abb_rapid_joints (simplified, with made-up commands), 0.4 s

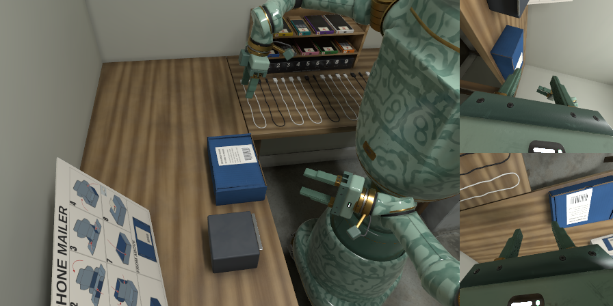R joints 79 60 -74 123 111 -112 100, 432 -263 205, 18 -2 -98, 4 100 -2, 60. L joints 63 46 -126 130 -44 -82 46, 355 74 144, 80 -60 -5, 4 -2 100, 60. Torso joints 349. Base. Camera 658 535 766, -15 -68 -71, -98 19 3
T_ROB_R: MoveAbsJ [79.4,60.0,-74.0,123.5,110.6,-112.1,100.3], v10, fine, tool0;
T_ROB_R: g_MoveTo 59.8;
T_ROB_L: MoveAbsJ [62.7,46.2,-126.0,130.2,-43.7,-82.0,46.3], v10, fine, tool0;
T_ROB_L: g_MoveTo 60.3;
Set_torso [349.4];
Set_base [0.0,0.0,0.0];

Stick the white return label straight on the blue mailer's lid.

Stop;
